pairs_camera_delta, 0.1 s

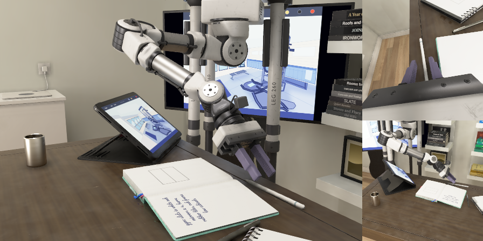R 173 110 749, 43 75 -50, -84 13 -53, 32. Camera 308, 0 -98 -21

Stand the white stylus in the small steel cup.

position x=+0 y=+5 z=+1 rotation rx=+0.0 ry=+0.1 rz=+0.0 grip=+1
